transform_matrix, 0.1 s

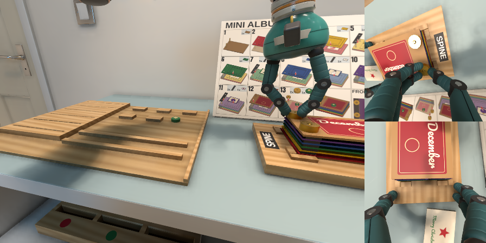R 553 -149 896, -7 37 -93, 97 26 3, 114, tips 0 -66 146, 12 65 147, -12 65 147. L 543 16 935, 0 -22 -98, 9 97 -22, 9, tips 0 13 147, 12 -12 148, -12 -13 148. Base. Head 30 21. Camera 184 47 1019, 81 47 -36, 50 -87 0
right matrix: -0.250 0.966 -0.066 0.553 0.893 0.257 0.368 -0.149 0.373 0.033 -0.927 0.896; gripper: 0.114; thumb: 0.000 -0.066 0.146; index: 0.012 0.065 0.147; middle: -0.012 0.065 0.147
left matrix: -0.996 0.095 -0.004 0.543 0.093 0.972 -0.216 0.016 -0.017 -0.215 -0.976 0.935; gripper: 0.009; thumb: 0.000 0.013 0.147; index: 0.012 -0.012 0.148; middle: -0.012 -0.013 0.148
base: 0.000 0.000 0.000
head: 0.523 0.365

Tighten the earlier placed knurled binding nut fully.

right matrix: -0.252 0.966 -0.057 0.553 0.894 0.255 0.368 -0.150 0.370 0.042 -0.928 0.891; gripper: 0.112; thumb: 0.000 -0.065 0.146
left matrix: -0.994 0.110 -0.016 0.541 0.111 0.973 -0.201 0.014 -0.007 -0.202 -0.979 0.927; gripper: 0.000; thumb: 0.000 -0.015 0.132; index: 0.012 0.011 0.138; middle: -0.012 0.009 0.137
head: 0.524 0.364
